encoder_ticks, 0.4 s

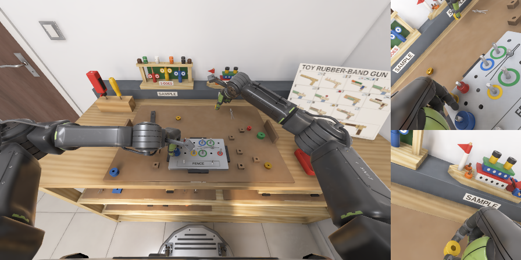R joints 77 25 -70 71 50 -67 63, 678 -118 82, 7 25 -96, 97 -23 1, 9, tips 16 31 124, 15 63 125, 7 45 63, -10 42 56, -22 42 51. L joints 84 41 -91 130 -134 81 -101, 418 82 54, 2 1 -100, -97 24 -2, 21, tips 14 -22 124, 15 -72 125, 7 -44 65, -10 -42 58, -22 -41 52. Torso joints 363. Base. Head 0 46. Camera 104 0 493, 69 0 -72, 0 -100 0
2928,2336,1251,2855,2612,1284,2770,9,16,31,124,15,63,125,7,45,63,-10,42,56,-22,42,51,3005,2514,1013,3532,524,2974,894,21,14,-22,124,15,-72,125,7,-44,65,-10,-42,58,-22,-41,52,363,0,0,2048,2050,2571

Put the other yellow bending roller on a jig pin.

2898,2388,1237,3130,2555,1159,2951,0,19,62,111,21,33,111,7,45,63,-10,43,56,-21,41,52,3050,2551,1052,3538,599,2990,868,26,15,-18,124,15,-76,125,7,-44,73,-10,-41,63,-21,-40,56,363,0,0,2048,2049,2571
